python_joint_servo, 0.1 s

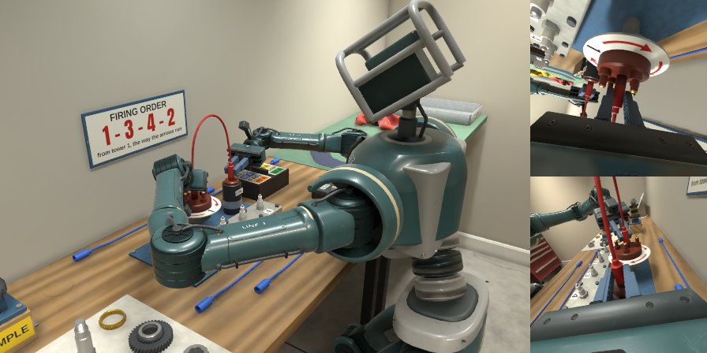R joints 72 32 -70 70 -30 68 -82, 534 -27 982, -17 97 -16, 98 18 1, 18. L joints 88 61 -82 106 -71 41 -23, 530 140 990, 41 -72 -55, 87 50 0, 18. Torso joints 306. Base. Camera -242 905 1466, 53 -75 -39, -82 -57 -1
right.servo_j([1.252, 0.566, -1.218, 1.214, -0.521, 1.179, -1.435])
right.gripper.move(0.018)
left.servo_j([1.528, 1.057, -1.440, 1.849, -1.235, 0.722, -0.400])
left.gripper.move(0.018)
torso.move(0.306)
base.move(0.000, 0.000, 0.000)

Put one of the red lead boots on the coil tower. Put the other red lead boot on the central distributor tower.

right.servo_j([1.250, 0.563, -1.213, 1.205, -0.516, 1.184, -1.444])
right.gripper.move(0.033)
left.servo_j([1.529, 1.059, -1.437, 1.847, -1.230, 0.726, -0.403])
left.gripper.move(0.033)
